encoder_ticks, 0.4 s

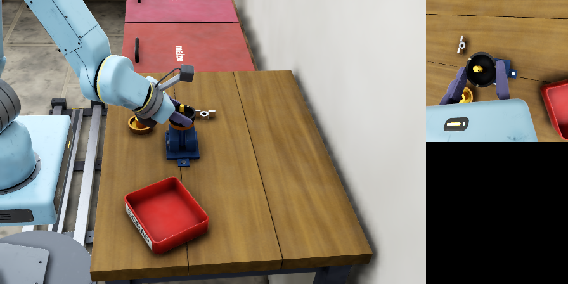R joints 22 8 -2 139 92 36 36, 474 -79 93, 71 24 -67, 31 -95 -1, 53. Torso joints 385. Camera 431 -836 666, 10 76 -64, 99 -10 4
2300,2143,2024,3629,3097,2461,2463,53,385

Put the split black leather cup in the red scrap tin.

2300,2124,2025,3618,3051,2454,2520,48,385
